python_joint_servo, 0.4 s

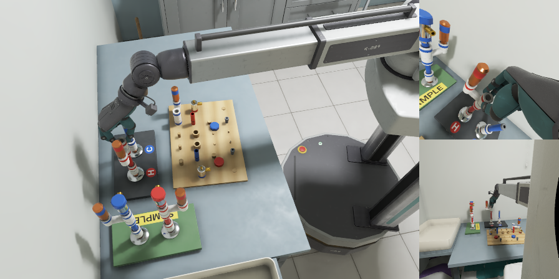R joints -21 92 297 12 -56 -8, 854 373 1036, -5 12 -99, 88 47 1, 16, tips 13 30 122, 24 60 122, 4 62 123, -8 29 64, -17 31 56. Torso joints 702. Base. Camera 535 835 1803, 9 -54 -84, -99 -13 -2
arm.servo_j([-0.371, 1.610, 0.297, 0.216, -0.974, -0.142])
arm.gripper.move(0.016)
arm.move_thumb(0.013, 0.030, 0.122)
arm.move_index(0.024, 0.060, 0.122)
arm.move_middle(0.004, 0.062, 0.123)
arm.move_ring(-0.008, 0.029, 0.064)
arm.move_little(-0.017, 0.031, 0.056)
torso.move(0.702)
base.move(0.000, 0.000, 0.000)

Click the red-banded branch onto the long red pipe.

arm.servo_j([-0.371, 1.586, 0.297, 0.221, -0.954, -0.140])
arm.gripper.move(0.001)
arm.move_thumb(0.017, 0.062, 0.107)
arm.move_index(0.021, 0.045, 0.118)
arm.move_middle(0.005, 0.044, 0.115)
arm.move_little(-0.017, 0.031, 0.057)
